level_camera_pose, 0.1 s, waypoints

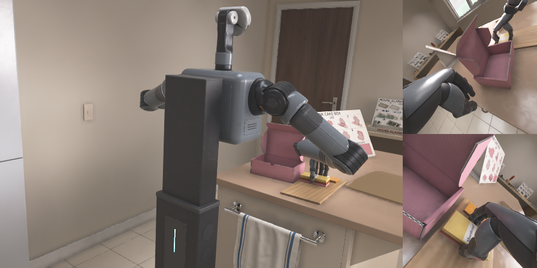R 541 520 1562, -1 100 1, 56 0 83, 52, tips 17 12 124, 27 80 125, 6 81 125, -16 81 121. L 216 402 1783, -1 100 -1, -97 -1 -22, 10, tips 17 -34 124, 25 -61 125, 6 -60 125, -13 -40 66. Base. Camera 557, 1 22 98, 100 -5 0
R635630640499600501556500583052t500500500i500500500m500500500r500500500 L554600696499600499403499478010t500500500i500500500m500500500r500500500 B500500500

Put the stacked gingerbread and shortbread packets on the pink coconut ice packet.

R635630640499600501557499582058t500497500i500504500m500504500r500504500 L554601696499600499402499478009
